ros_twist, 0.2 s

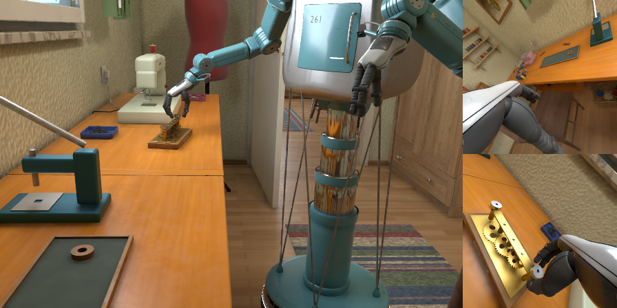R 252 -583 83, -1 -1 -100, 88 -48 0, 33, tips 15 23 124, 24 71 125, 7 70 125. L 406 319 269, 0 0 -100, -98 -19 0, 96, tips 15 12 123, 21 -106 124, 4 -106 125. Base. Camera 1171 758 413, -64 -71 -29, -75 66 2

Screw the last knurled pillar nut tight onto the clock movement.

right_twist: {linear: {x: 0.000, y: 0.003, z: -0.001}, angular: {x: -0.01, y: 0.03, z: 1.18}}
right_gripper: {position: 0.032}
right_thumb: {thumb_x: 0.000, thumb_y: 0.000, thumb_z: 0.000}
right_index: {index_x: 0.000, index_y: 0.000, index_z: 0.000}
right_middle: {middle_x: 0.000, middle_y: 0.000, middle_z: 0.000}
left_twist: {linear: {x: 0.000, y: 0.000, z: 0.000}, angular: {x: 0.00, y: 0.00, z: 0.00}}
left_gripper: {position: 0.096}
left_thumb: {thumb_x: 0.000, thumb_y: 0.000, thumb_z: 0.000}
left_index: {index_x: 0.000, index_y: 0.000, index_z: 0.000}
left_middle: {middle_x: 0.000, middle_y: 0.000, middle_z: 0.000}
cmd_vel: {linear: {x: 0.000, y: 0.000}, angular: {z: 0.00}}
